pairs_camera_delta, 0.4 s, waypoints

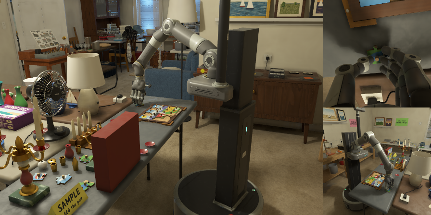R -169 -49 2166, -2 93 36, -53 30 -79, 16, tips 0 -21 175, 30 19 178, 0 18 178, -30 19 178. Base. Camera 722, -2 -94 -34

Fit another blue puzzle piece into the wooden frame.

position x=+0 y=+1 z=+1 grip=-8 thumb thumb_x=+0 thumb_y=+6 thumb_z=-1 index index_x=+0 index_y=-5 index_z=-1 middle middle_x=+0 middle_y=-5 middle_z=-1 ring ring_x=+0 ring_y=-5 ring_z=-1
